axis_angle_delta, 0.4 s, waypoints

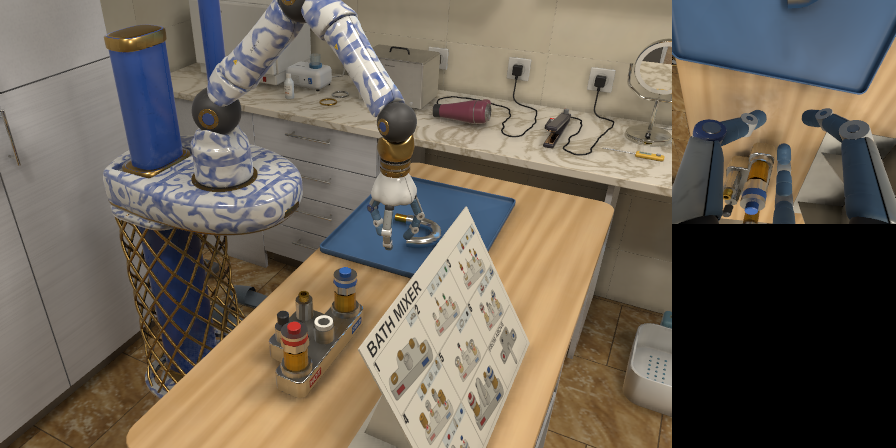R 525 -28 128, -1 1 -100, 96 -30 -1, 47, tips 0 -31 147, 28 16 147, -27 16 147. Base. Camera 977 -1018 810, -44 74 -52, 86 50 -2

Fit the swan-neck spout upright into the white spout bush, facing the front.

position: 0.5 5.3 -1.7; rotation: -0.01 0.01 -1.00 26.1; gripper: 4.7; thumb: 0.0 0.1 0.0; index: 0.0 0.0 0.0; middle: 0.0 0.0 0.0
base: 0.0 0.0 0.0
